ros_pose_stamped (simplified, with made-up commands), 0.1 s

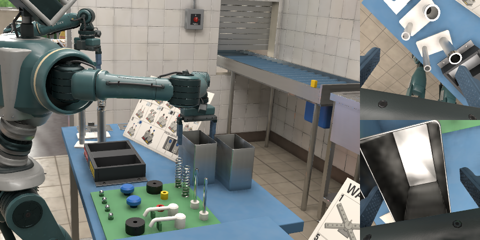R 506 -252 142, 0 0 -100, -95 32 0, 110. L 401 324 316, 1 -1 -100, 27 -96 1, 110. Base. Camera -458 -1290 623, 62 73 -28, 77 -64 4
right_pose: {position: {x: 0.5063, y: -0.2516, z: 0.1420}, orientation: {x: -0.584, y: 0.812, z: 0.002, w: 0.001}}
right_gripper: {position: 0.1100}
left_pose: {position: {x: 0.4008, y: 0.3241, z: 0.3165}, orientation: {x: 0.991, y: 0.136, z: 0.007, w: 0.005}}
left_gripper: {position: 0.1100}
base: {forward: 0.0000, left: 0.0000, turn_left: 0.000}

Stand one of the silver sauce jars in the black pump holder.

right_pose: {position: {x: 0.5063, y: -0.2516, z: 0.1330}, orientation: {x: -0.584, y: 0.811, z: 0.002, w: 0.001}}
left_pose: {position: {x: 0.4007, y: 0.3241, z: 0.3165}, orientation: {x: 0.991, y: 0.136, z: 0.007, w: 0.005}}
